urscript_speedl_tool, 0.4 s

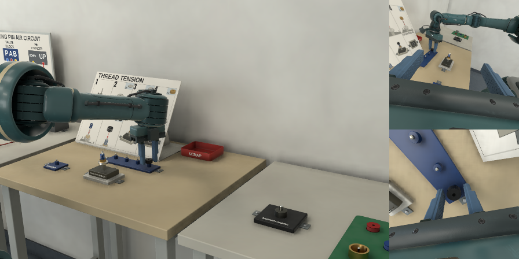R -160 540 1453, 0 100 -2, 80 1 59, 36. L -601 332 1508, 93 7 -37, -36 -6 -93, 110. Base. Camera 574, 0 29 96, 100 1 0

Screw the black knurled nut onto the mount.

speedl(in_tool([0.000, 0.000, 0.000, 0.00, 0.00, 0.00]), a=5) # right
rq_move(254) # right
speedl(in_tool([0.000, 0.000, 0.000, 0.00, 0.00, 0.00]), a=5) # left
rq_move(0) # left
set_base([0.000, 0.000, 0.000])
